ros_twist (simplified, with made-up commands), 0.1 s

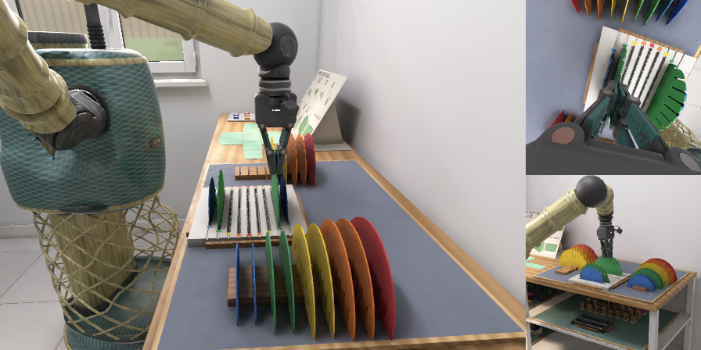R 655 -264 133, 2 -4 -100, -96 -29 0, 2. Camera 781 -880 364, -22 90 -38, 97 24 -1

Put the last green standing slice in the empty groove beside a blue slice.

twist: {linear: {x: -0.011, y: 0.032, z: -0.011}, angular: {x: 0.00, y: 0.00, z: 0.00}}
gripper: {position: 0.000}
